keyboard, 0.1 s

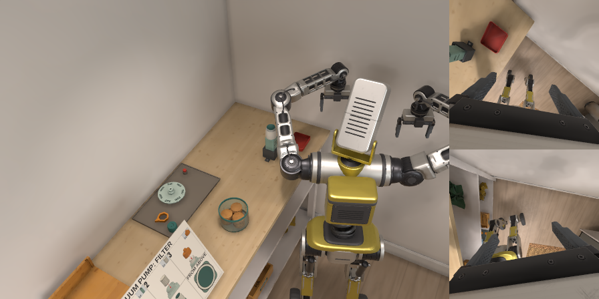R 687 1251 1320, 0 100 0, 99 0 -14, 110. L 404 1256 1533, 0 100 0, 99 0 -14, 110. Base. Camera 1541, -6 69 72, 100 9 0

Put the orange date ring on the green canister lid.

L> a7 f1 s3 q2 x38
